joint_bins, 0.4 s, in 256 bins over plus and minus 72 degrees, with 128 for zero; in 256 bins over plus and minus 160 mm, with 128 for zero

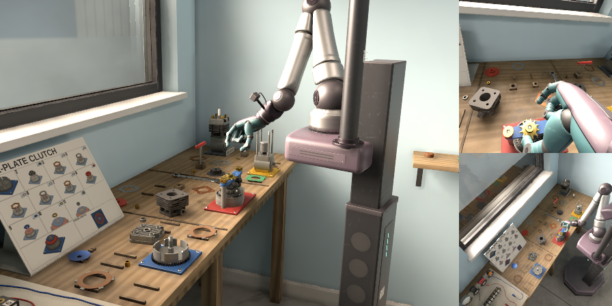R joints 46 35 55 152 15 -41 2, 367 102 216, 14 48 -87, 96 -27 0, 41, tips 16 8 117, 15 85 118, 7 43 74, -10 40 66, -21 40 59. Torso joints 814. Base. Camera -512 1399 618, 55 -79 -26, -82 -57 1

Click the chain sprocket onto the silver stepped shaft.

done
